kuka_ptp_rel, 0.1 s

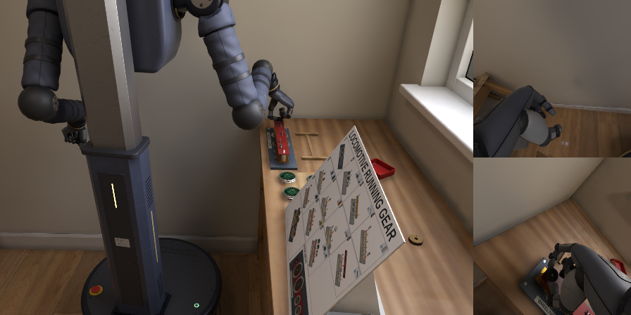R joints -13 22 9 112 -3 -89 66, 369 -422 812, -6 12 -99, 38 -92 -14, 12, tips 8 28 107, 28 65 109, 6 45 70, -10 42 62, -22 41 56. L joints -46 -8 11 114 -27 -39 50, 204 317 706, 0 0 -100, -70 -72 0, 10, tips 15 -29 124, 15 -64 126, 6 -44 74, -10 -40 66, -22 -39 59. Torso joints 781. Base. Camera -1017 -492 1418, 86 14 -49, 17 -99 1

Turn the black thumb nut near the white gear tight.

R: GRIP(4.7)
R: SET_thumb({thumb_x 1.7, thumb_y 2.1, thumb_z 0.0})
R: SET_index({index_x -2.0, index_y -2.7, index_z 0.0})
